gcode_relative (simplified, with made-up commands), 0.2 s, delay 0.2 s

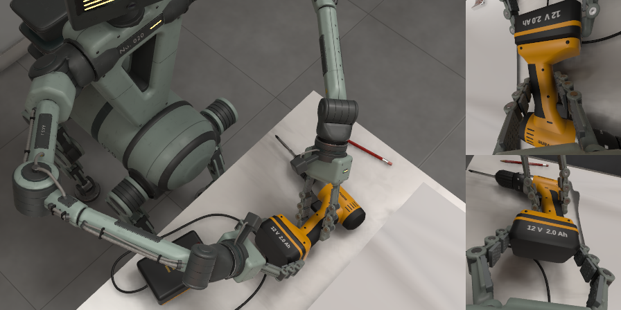R 693 -156 60, 16 74 -65, 98 -17 4, 99. L 714 -75 51, 34 -55 -76, -94 -12 -33, 42. Camera 967 -602 1335, -33 36 -87, 73 69 1

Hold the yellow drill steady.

T1 G91 G1 X0.8 Y4.0 Z-0.3 A0.0 B0.0 C0.0 S87.0
T2 G91 G1 X-0.6 Y-3.0 Z0.9 A0.0 B0.0 C0.0 S33.1
